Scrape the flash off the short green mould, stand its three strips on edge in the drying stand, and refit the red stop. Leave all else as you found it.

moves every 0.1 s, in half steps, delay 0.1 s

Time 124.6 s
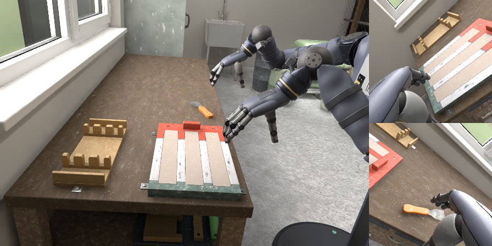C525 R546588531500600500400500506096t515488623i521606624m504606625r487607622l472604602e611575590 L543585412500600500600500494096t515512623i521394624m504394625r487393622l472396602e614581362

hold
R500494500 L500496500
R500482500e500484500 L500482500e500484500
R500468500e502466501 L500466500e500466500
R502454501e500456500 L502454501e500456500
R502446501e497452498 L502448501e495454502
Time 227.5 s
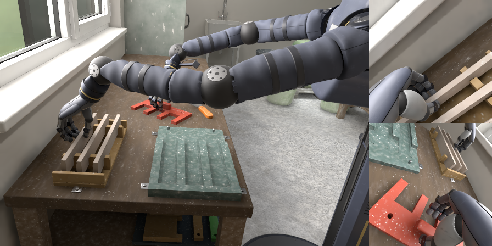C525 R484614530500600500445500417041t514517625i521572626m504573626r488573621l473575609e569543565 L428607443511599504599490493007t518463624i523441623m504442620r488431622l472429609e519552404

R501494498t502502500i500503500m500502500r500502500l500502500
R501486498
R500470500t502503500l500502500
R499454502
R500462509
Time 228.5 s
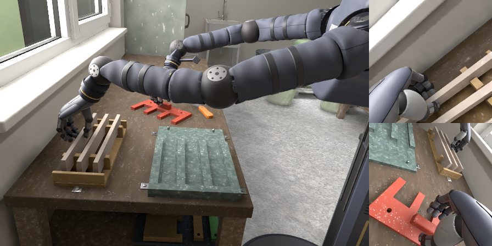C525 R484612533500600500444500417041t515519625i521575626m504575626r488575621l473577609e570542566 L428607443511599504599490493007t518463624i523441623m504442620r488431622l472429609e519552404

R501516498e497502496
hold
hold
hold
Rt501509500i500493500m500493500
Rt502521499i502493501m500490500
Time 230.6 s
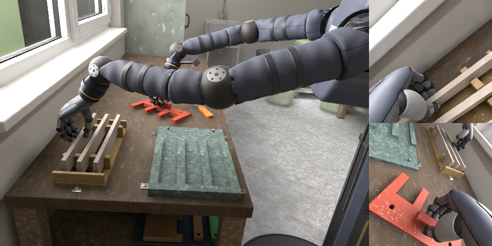C525 R484610533500600500444500417014t516534626i522564625m503563624r488575621l473577609e570540568 L428606443511599504599490493010t518465625i523440623m504441621r488430622l472428609e519552403

R526444453500484500500 Li500497500m500497500
R539468426500474500500e500478504 Lt500502500r500501500l500501500
R545486408500470500500e493486496 Lt499506500i499498501m500498502r500504500l500504500
R546492406500470500500e491498491 L501498498t498505500m500498503r500506500l500506500
R548496406498468499500e489498487 L501488498t498504500i499498502m500497503r500504500
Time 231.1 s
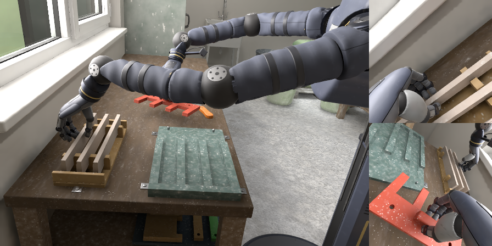C525 R493601516500600501462500408014t516534626i522563625m503563624r488575621l473577609e570535568 L428606443511599504599490493019t518470624i522436624m504437622r488430622l472428609e519552403

R548494406497468501500 L503472499t498502500i499498501m500497502
R549496408500468500500 L505450498
R547494407500470500500 L513430493e496478466
R544498413498472499500 L537432479499498497500t499500500
R540500424498474499500 L562444464498498495500
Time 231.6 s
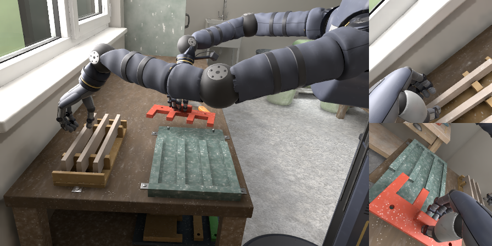C525 R505600491500600500490500401014t516534626i522563625m503563624r488575621l473577609e564535562 L430594442510599504599490493024t516473624i521434625m504434625r488433622l472431609e519549395

R526506450500484500500 L579458453499498493500
R514512476500492500500 L586464449499498493500
R506512494 L588466449499496490500
L587466450499498490500l501500500
R499498502 L587466450498498492500e533486425
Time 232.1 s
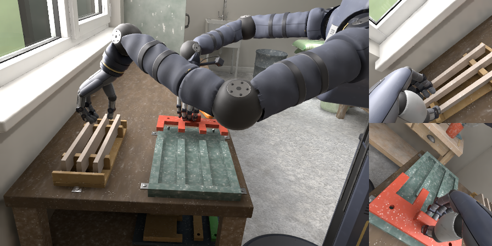C525 R510603481500600500501500400014t516534626i522563625m503563624r488575621l473577609e562537558 L451583429516599503599485496024t515473624i521434625m504434625r488433622l472431609e527551371

L588466449496498491500
L589466447497498489500
L587468448499498490500
L582468452499498490500
L574472459498498492500
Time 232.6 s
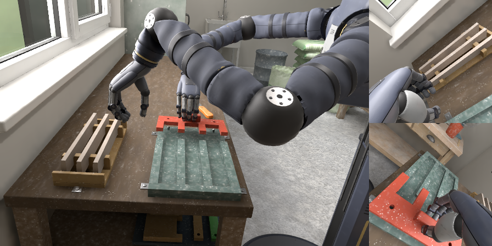C525 R510603481500600500501500400014t516534626i522563625m503563624r488575621l473577609e562537558 L475574415522598501598478498024t515473624i521434625m504434625r488433622l473431609e537546353

L553480470498498495500
L533488482500498496500
L515494490
L504498497
hold
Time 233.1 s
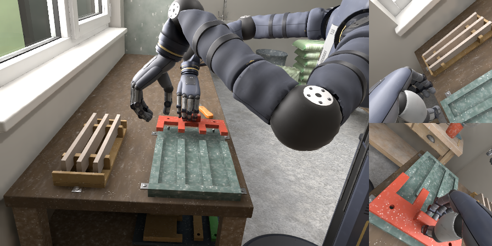C525 R510603481500600500501500400014t516534626i522563625m503563624r488575621l473577609e562537558 L485570409525597501597475500024t515473624i521434625m504434625r488433622l473431609e542543347

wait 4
R501496498 L501500498
hold
hold
R500498500 L502500501
hold
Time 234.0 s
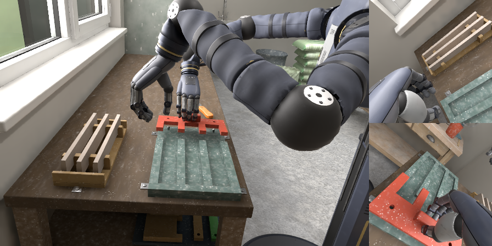C525 R510603481500600500501500400014t516534626i522563625m503563624r488575621l473577609e562537558 L485570409525597501597475500024t515473624i521434625m504434625r488433622l473431609e542543347

R502502501502500501500
R501506503505500498500
R503512504508498498500e493490492
R503518504510498499500
R501520503507500499500
R501520503
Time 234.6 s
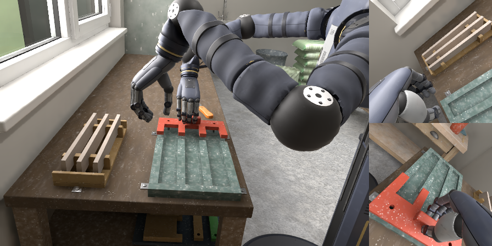C525 R510606482501600507502507400014t516534626i522563625m503563624r488575621l473577609e560536556 L485571409525597501597475500024t515473624i521434625m504434625r488433622l473431609e542544347

R502520501
R502518501
R500512500
R500504500
hold
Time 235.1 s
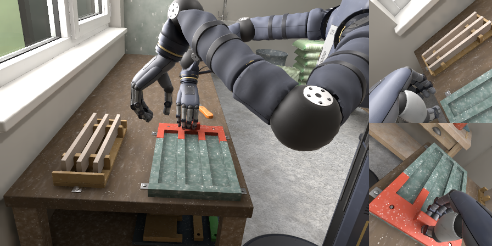C525 R510611483501600507501507400014t516534626i522563624m503563623r488575621l473577609e561539555 L485570409525597501597475500024t515473624i521434625m504434625r488433622l473431609e542543347

L500500500
hold
R500502500t500516495i499492498m500493497
R500502500500500500500t499500500i500499500m500499500
Rt500499500i500502500m500501500r500502500l500502500
Rt500498500i500503500m500503500r500503500l500503500
Rt500497500i500504500m500504500r500505500l500505500
Rt500490498i500508500m500509500r500508500l500508500
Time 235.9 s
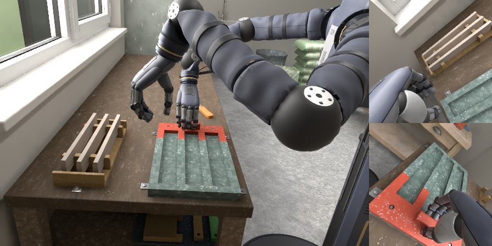C525 R510611482501600507501507400020t516531626i522566625m503565624r488577621l473580609e560539555 L485571409525597501597475500024t515473624i521434625m504434625r488433622l473431609e542544347

Rt499485498i500512500m500513501r500511500l500511499
Rt499489498i499509500m501509501r500507500l500506499
R500494500t499495499i499503500m501502501r500501500l500501500
R500484500i499497501m501497501r500496500l500497500
R502464501t500501500r500494500l500495500
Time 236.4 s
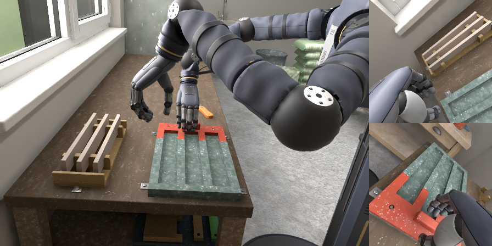C525 R510610482501600507501507400042t515518624i521576625m504576625r488586621l473589609e561538555 L485570409525597501597475500024t515473624i521434625m504434625r488433622l473431609e542544347

R503442504i500498500r500493500l500494500e500460512
R509428512500504500500r500493500l499496500
R521424523500510500500r500493500l499494500
R533428539500516500500l500494500
R544432552500522500500
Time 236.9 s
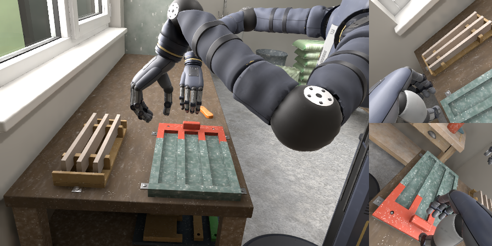C525 R513594486501600507496507400040t515519624i521574625m504574625r488576621l472580609e563529561 L485571409525597501597475500024t515473624i521434625m504434625r488433622l473431609e542543347

R547440556501524498500e556452564
R542448551501522498500l500499500e555454554
R535460540500518500500
R524474527500512500500
R511486513
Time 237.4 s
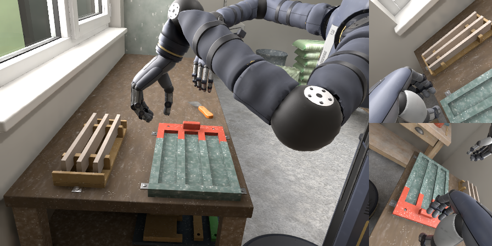C525 R525579499502600507476507403040t515519624i521574625m504574625r488575621l473577609e579517578 L485570409525597501597475500024t515473624i521434625m504434625r488433622l473431609e542544347

hold
R500498500
hold
R500500500
hold
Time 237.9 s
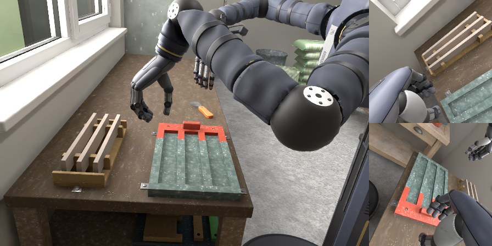C525 R525579500502600507476507403040t515519624i521574625m504574625r488575621l473577609e580517578 L485570409525597501597475500024t515473624i521434625m504434625r488433622l473431609e542544347

hold
hold
hold
hold
hold
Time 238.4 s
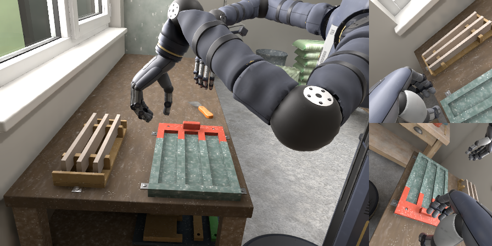C525 R525579500502600507476507403040t515519624i521574625m504574625r488575621l473577609e580517578 L485570409525597501597475500024t515473624i521434625m504434625r488433622l473431609e542544347

hold
hold
hold
hold
hold
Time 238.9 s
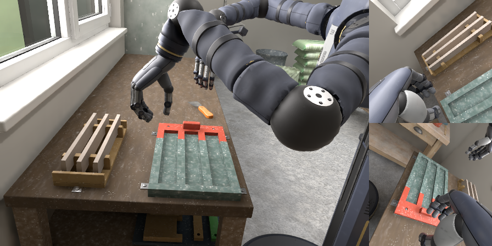C525 R525579500502600507476507403040t515519624i521574625m504574625r488575621l473577609e580517578 L485570409525597501597475500024t515473624i521434625m504434625r488433622l473431609e542544347

done
